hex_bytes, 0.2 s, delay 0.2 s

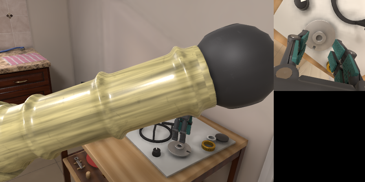R 195 505 737, 0 100 -1, 49 1 87, 56. Camera 602, 1 40 91, 100 -3 0

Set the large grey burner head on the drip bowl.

81180C91C80080080080B
